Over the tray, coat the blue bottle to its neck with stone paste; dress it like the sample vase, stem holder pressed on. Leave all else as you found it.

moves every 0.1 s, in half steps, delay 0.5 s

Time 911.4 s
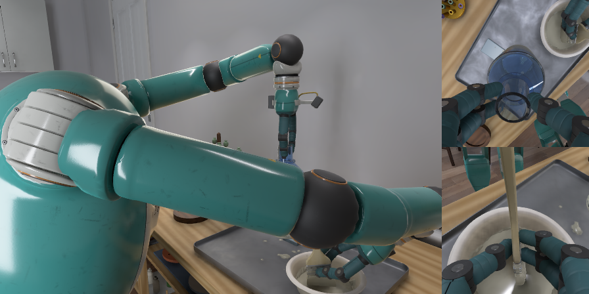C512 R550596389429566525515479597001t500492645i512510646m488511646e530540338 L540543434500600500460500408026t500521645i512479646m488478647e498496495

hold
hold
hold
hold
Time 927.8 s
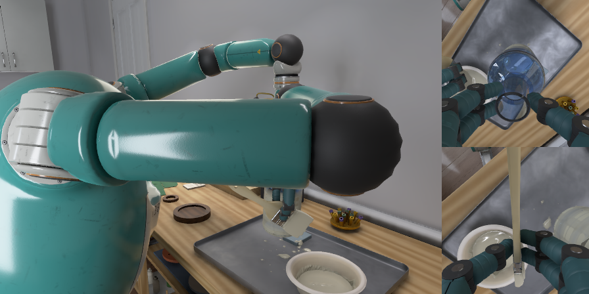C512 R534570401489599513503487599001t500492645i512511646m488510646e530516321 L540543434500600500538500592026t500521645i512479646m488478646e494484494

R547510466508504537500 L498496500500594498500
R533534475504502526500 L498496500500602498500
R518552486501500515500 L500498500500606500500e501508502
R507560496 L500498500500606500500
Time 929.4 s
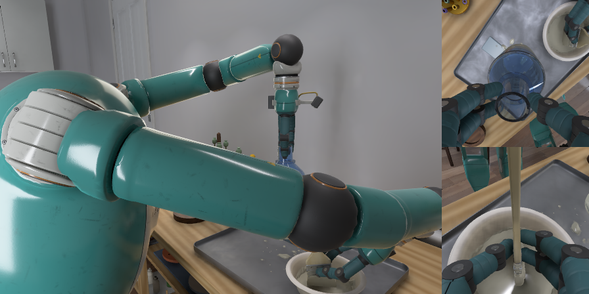C512 R550596389429565526516479596001t500492645i512511646m488510646e529541338 L540543434500600500465500406026t500521645i512479646m488478646e498496495

hold
hold
hold
hold
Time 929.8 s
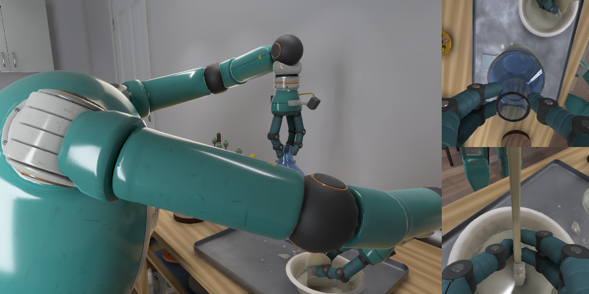C512 R550596389429565526516479596001t500492645i512511646m488510646e529541338 L540543434500600500427500432026t500521645i512479646m488478646e498498495

hold
hold
R498476500e504482493 L500496500500538500500
R498446500498498500500e506468481 L500496500500576500500
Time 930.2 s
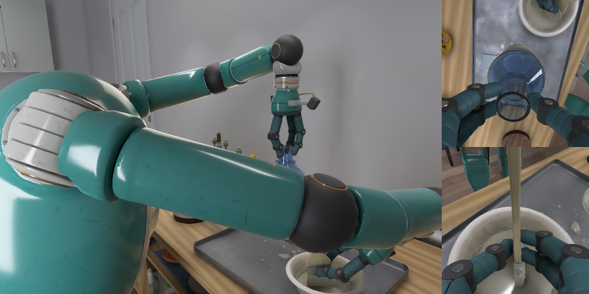C512 R550596389429565526516479596001t500492645i512511646m488510646e529541338 L540543434500600500427500432026t500521645i512479646m488478646e498498495

R500418500499498496500e507456469 L498496500500590500500
R493414504500496490500e505456462 L498500500500590500500
R486426517503490470500 L500496500498590500500
R475456529505486454500 L500496500500590500500
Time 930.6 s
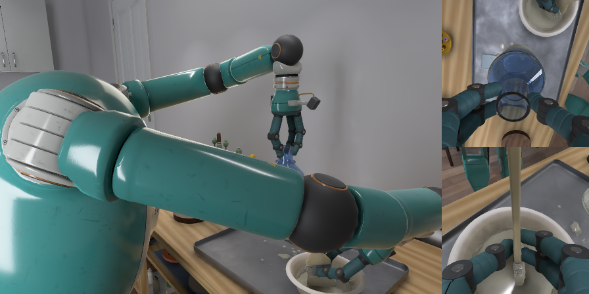C512 R550596389429565526516479596001t500492645i512511646m488510646e529541338 L540543434500600500425500434026t500521645i512479646m488478646e498498495

R469476534506482446500 L500498502500590500500
R469482536507482444500 L500496500500590500500
R469486536507482444500 L500498500500590500500e500502500
R469486536508482447500 L500498500500584500500
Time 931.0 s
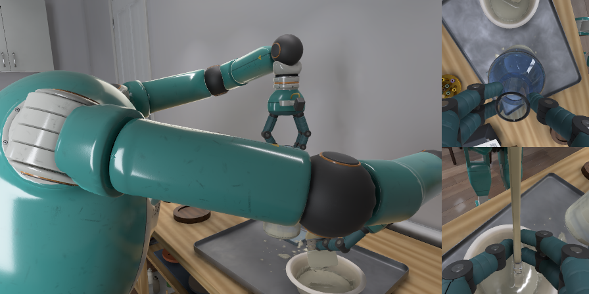C512 R550579390433570524512478597001t500492645i512511646m488510646e531532332 L540543434500600500400500494026t500521645i512479646m488478646e499500495

R469486534508482447500 L500496500500554500500
R469488534507482444500
R469488534507480444500
R469488534506480446500
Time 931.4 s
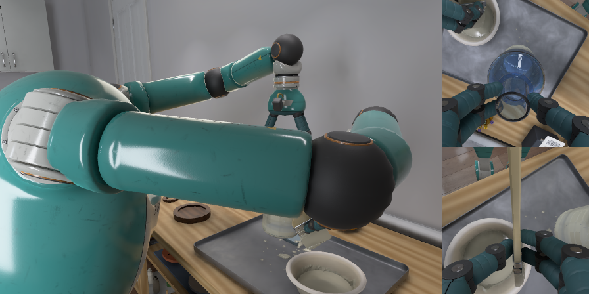C512 R544575398463591521489474596001t500492645i512511646m488510646e530525322 L540543434500600500418500557026t500521645i512479646m488478646e499501495

R471488534506482446500
R471490534506484446500 L498498500500500500500
R471490536505486454500
R471494538504490466500
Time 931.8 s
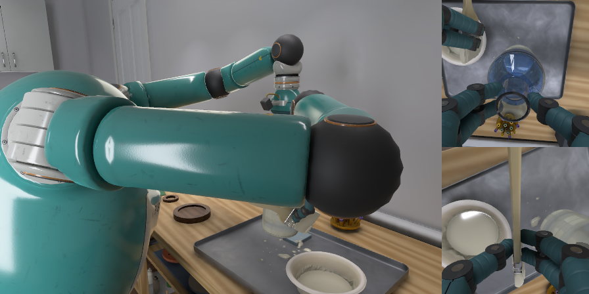C512 R538572405499597523465478591001t500492645i512511646m488510646e529520318 L540543434500600500440500580026t500521645i512479646m488478646e499502495

R473496537502494482500
R476498533500498492500 L500496500500492500500
R484498525499504498500 L500496500500456500500
R491500514500508500500 L500496498500416500500
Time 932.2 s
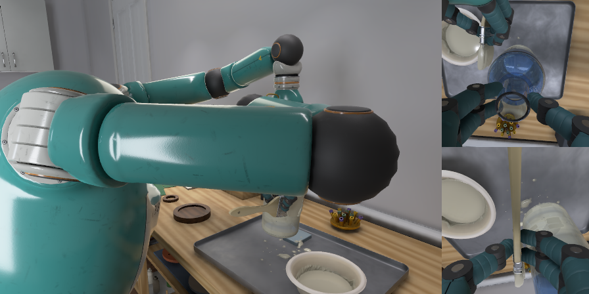C512 R533569413533589530447491585001t500492645i512511646m488510646e530519322 L540543434500600500440500580026t500521645i512479646m488478646e499502495

R492500506500510500500 L500496498500394500500
R493500504500510500500 L500498498498390500500
R494500507500510500500 L498498500498390500500
R494500509500510500500 L498496500500390500500
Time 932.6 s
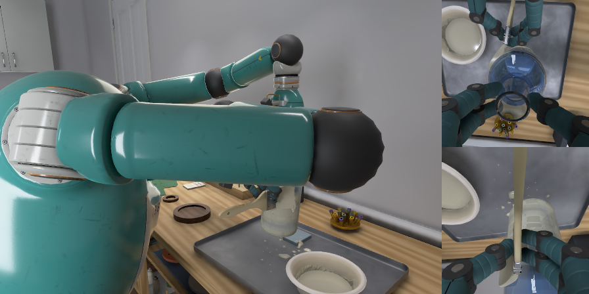C512 R527568420543584532444497583001t500492645i512511646m488510646e532520333 L540543434500600500435500576026t500521645i512479646m488478646e499502495

R494500507500512500500 L500496498500392500500e496484501
R494500507500510500500 L500496498500390500500
R494500507500510500500 L500498500500390500500
R494500509500510500500 L499498498499392498500
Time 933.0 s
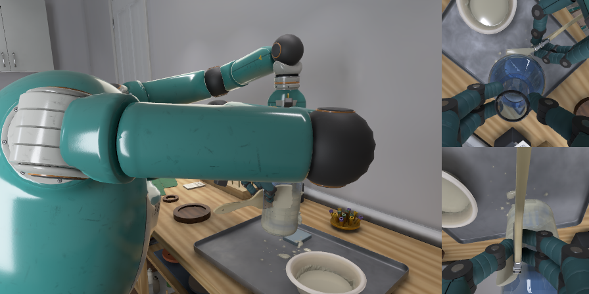C512 R526568422546584528451497587001t500492645i512511646m488510646e533520338 L540543434500600500401500510026t500521645i512479646m488478646e499500495

R494500507500510500500 L500496498499392498500
R494498509500510500500e499494522 L500496498498390500500
R496498507500510500500e499494522 L500498498498390500500
R496500509500510500500e499496522 L499496498498392500500
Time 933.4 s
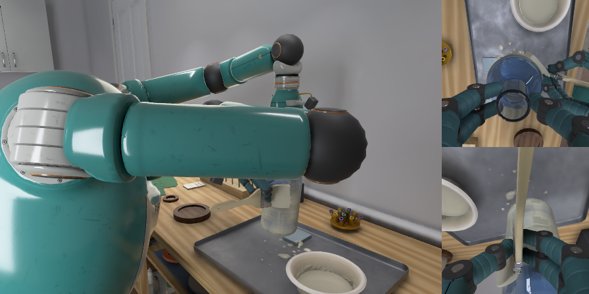C512 R525569423548584525458497591001t500492645i512511646m488510646e533521343 L540543434500600501424500435026t500521645i512479646m488478646e498498495

R496502509500510500500e499494522 L498498500500390502500
R496498507500510500500e499484522 L498496500500390500500
R496500507500510500500e499482522 L500496500500390500500
R496500507500510500500e499482522 L500496500498390500500
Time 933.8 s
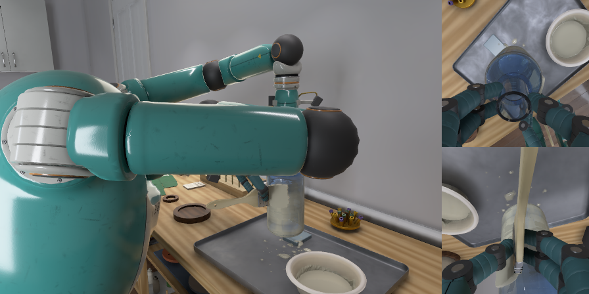C512 R524568425550584521466497594001t500492645i512512646m488510646e533521348 L540543434500600501494501400026t500521646i512479646m488478646e498496495

R496498509500510500500e497480522 L500496500498390500500
R496500509500510500500e497482522 L498498500500392500500
R496498507500510500500e497482522 L499496498500390500500
R496500507500510500500e497484522 L499498498500390500500
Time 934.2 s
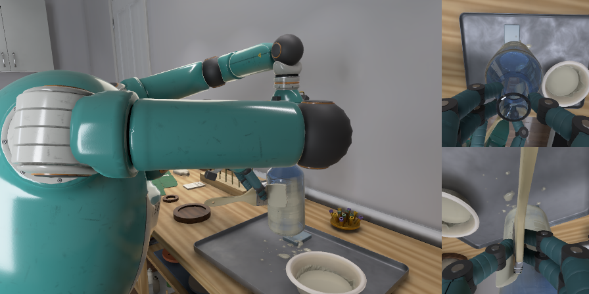C512 R523569426551584517473497596001t500492645i512512647m488510646e533519353 L540543434500600501568501427026t500521646i512479646m488478646e497493495

R496498509500510500500e495482521 L500496498500392500500
R496498509500510500500e493480521 L500496500500390500500
R496500509500510500500e493480521 L500498500500390500500
R498502510500510500500i500474486e495482521 L500498498498390500500
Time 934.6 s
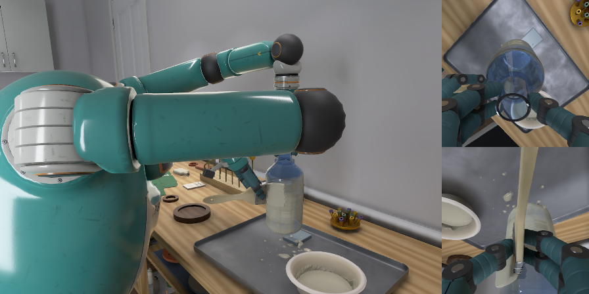C512 R523569428553584512481497598001t500492645i512512647m488510646e532515358 L540543434500600500600500499026t500521646i512479646m488478646e496490495

R498500508500510500500e495482521 L499496498498390500500
R498500508498510500500e494484519 L498498500498390501500e493478496
R498498510500510500500e492482519 L498496500500392502500
R498498510500508500500e492482517 L498496500500398500500
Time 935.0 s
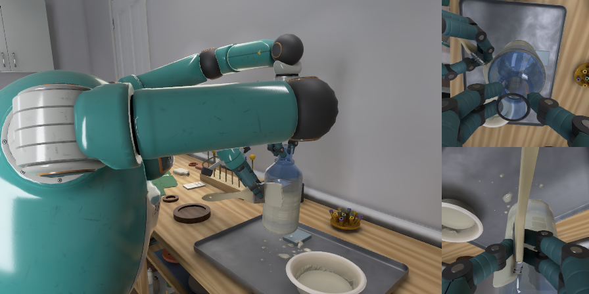C512 R522568429553584508490497599001t500492645i512512647m488510646e531511362 L540543434500600501569500572026t500521646i512479646m488478646e495487494

R499502504500504502500e495490513 L498500500500436502500
Re499496504 L500496498498476500500
R502500500500500500500
hold
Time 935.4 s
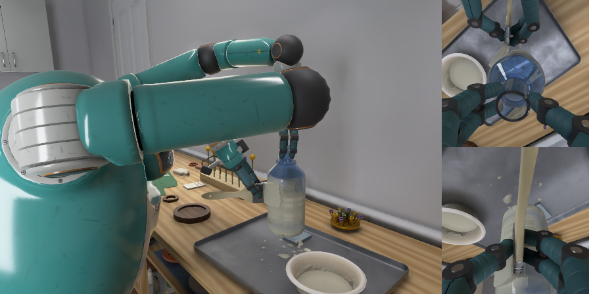C512 R521568431554584503498497600001t500492645i512512647m488510646e530508367 L540543434500600500496500600026t500521645i512479646m488478646e494483494

hold
hold
hold
hold
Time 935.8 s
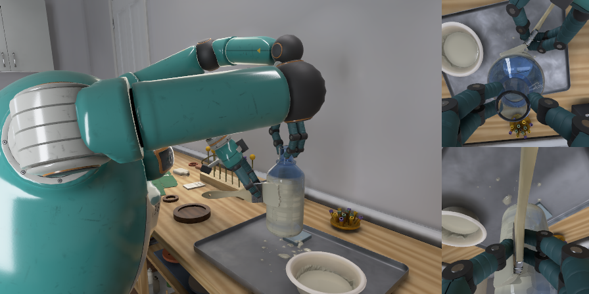C512 R521569432554584502501497600001t500492645i512512647m488510646e529505369 L540543434500600500458500591026t500521645i512479646m488478646e493480493

hold
hold
hold
hold
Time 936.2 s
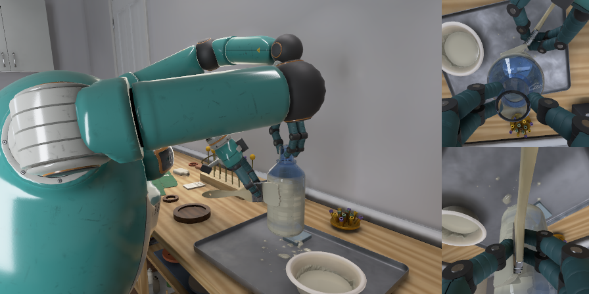C512 R521569432554584502501497600001t500492645i512512647m488510646e529505369 L540543434500600500458500591026t500521645i512479646m488478646e493480493

hold
hold
hold
hold
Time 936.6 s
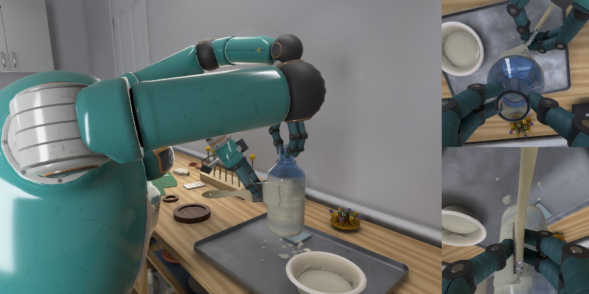C512 R521569432554584502501497600001t500492645i512512647m488510646e529505369 L540543434500600500458500591026t500521645i512479646m488478646e493480493

hold
hold
hold
hold
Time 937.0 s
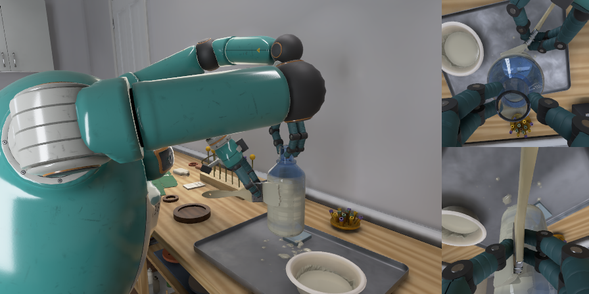C512 R521569432554584502501497600001t500492645i512512647m488510646e529505369 L540543434500600500458500591026t500521645i512479646m488478646e493480493

hold
hold
hold
hold
